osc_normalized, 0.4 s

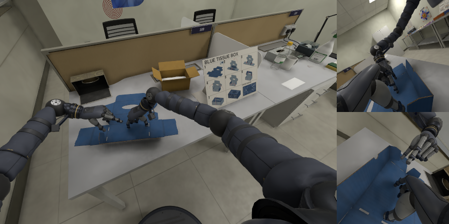R 582 51 15, 1 -2 -100, 8 100 -2, 51, tips 12 5 125, 15 98 125, 6 44 73, -10 41 65, -22 40 58. L 556 167 89, -10 -46 -88, 4 88 -47, 62, tips 15 6 125, 15 -99 125, 6 -44 74, -10 -40 66, -21 -39 59. Base. Head -12 48. Camera 124 -15 607, 66 -14 -74, -21 -98 0

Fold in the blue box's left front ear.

[-0.031, 0.170, -0.005, -0.001, 0.011, 0.061, -0.21, 0.000, 0.000, 0.000, 0.000, 0.000, 0.000, 0.000, 0.000, 0.000, 0.000, 0.000, 0.000, 0.000, 0.000, 0.000, -0.064, 0.163, -0.004, 0.003, 0.002, 0.075, -0.28, 0.000, 0.000, 0.000, 0.000, 0.000, 0.000, 0.000, 0.000, 0.000, 0.000, 0.000, 0.000, 0.000, 0.000, 0.000, 0.008, 0.000, -0.056, 0.000, 0.000]
